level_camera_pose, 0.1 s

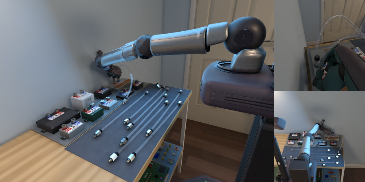R -178 378 1119, -29 81 52, 87 -1 50, 0, tips 19 36 103, 19 55 105, 7 44 70, -10 40 63, -21 39 56. Base. Camera 451, -1 40 91, 100 3 0
R455594530471581552587499550000t500500500i500500500m500500500r500500500l500500500 B500500500

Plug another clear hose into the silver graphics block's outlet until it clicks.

R456599530471581551587500549000t503524486i505477485m500500498r500500498l501501498
